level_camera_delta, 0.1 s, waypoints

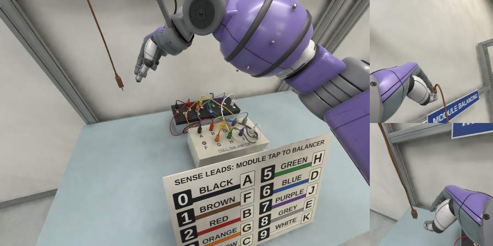R -127 155 342, -60 77 -23, -35 0 94, 15, tips 15 25 125, 15 68 126, 6 43 74, -10 40 66. L -194 -293 371, 64 58 49, 0 64 -76, 1, tips 15 -36 125, 16 -59 125, 6 -45 63, -10 -43 55. Base. Head 0 46. Camera 508, 0 72 70, 100 0 0

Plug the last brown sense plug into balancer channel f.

R487505500500491500500t500500500i500500500m500500500r500500500 L500501499500501502499t502486495i503514495m500501500r500501501 B500500500
